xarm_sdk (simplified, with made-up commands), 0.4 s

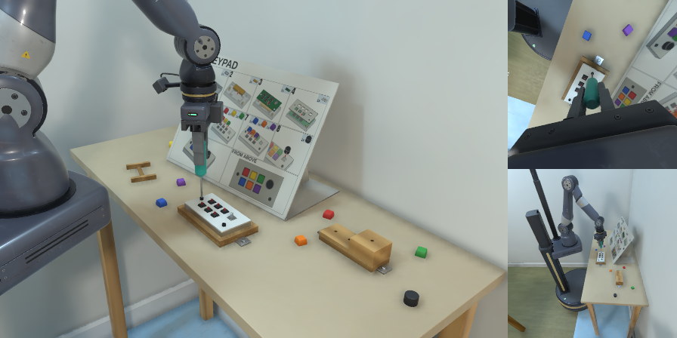R 329 -191 928, -1 0 -100, 93 36 -1, 24. Camera -389 -670 1308, 81 40 -43, 45 -89 1
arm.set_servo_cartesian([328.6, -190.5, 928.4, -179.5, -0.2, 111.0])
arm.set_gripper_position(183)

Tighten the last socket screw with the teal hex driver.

arm.set_servo_cartesian([328.5, -190.1, 923.3, -179.5, -0.2, 100.9])
arm.set_gripper_position(3)
